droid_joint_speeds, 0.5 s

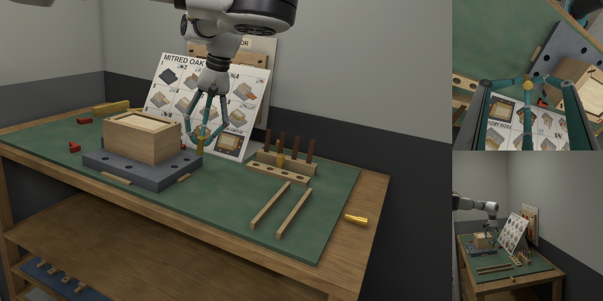R joints 62 86 -75 117 88 -71 -39, 444 -449 109, 7 16 -99, 35 92 17, 19, tips 0 -16 200, 14 8 199, -14 8 199. Torso joints 470. Base. Camera -430 -625 456, 92 11 -39, 15 -99 8

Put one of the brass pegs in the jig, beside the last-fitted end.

[0.11, -0.03, -0.20, 0.03, -0.06, 0.07, 0.08, 0.97, 0.000, 0.000, 0.000, 0.000, 0.000, 0.000, 0.000, 0.000, 0.000, 0.000, 0.000, 0.000, 0.000]
